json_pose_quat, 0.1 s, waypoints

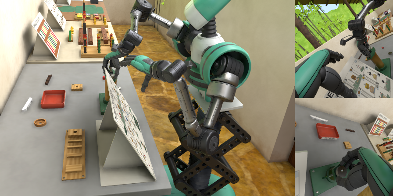R 475 -61 1010, -1 1 -100, 71 -70 -1, 29, tips 15 24 125, 23 69 125, 6 67 125, -10 40 66, -21 39 59. L 410 206 1118, 31 -52 -80, -41 69 -60, 96, tips 15 12 123, 21 -106 124, 4 -106 125, -13 -107 122, -28 -104 102. Base. Camera 584 1169 1536, -20 -86 -46, -98 19 7
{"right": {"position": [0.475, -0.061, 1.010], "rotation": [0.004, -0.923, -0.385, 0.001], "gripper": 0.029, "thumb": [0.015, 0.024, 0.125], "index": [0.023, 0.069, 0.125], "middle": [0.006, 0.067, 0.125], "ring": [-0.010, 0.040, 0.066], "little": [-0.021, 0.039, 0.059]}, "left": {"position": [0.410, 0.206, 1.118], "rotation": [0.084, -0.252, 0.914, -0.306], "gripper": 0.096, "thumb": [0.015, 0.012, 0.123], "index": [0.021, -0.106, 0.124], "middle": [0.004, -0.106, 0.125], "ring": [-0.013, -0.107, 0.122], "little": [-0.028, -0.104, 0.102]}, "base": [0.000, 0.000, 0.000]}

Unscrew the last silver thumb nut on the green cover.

{"right": {"rotation": [0.006, -0.920, -0.391, 0.001], "gripper": 0.008, "thumb": [0.020, 0.071, 0.102], "index": [0.021, 0.047, 0.118], "middle": [0.005, 0.046, 0.115], "ring": [-0.010, 0.041, 0.062], "little": [-0.021, 0.039, 0.056]}}
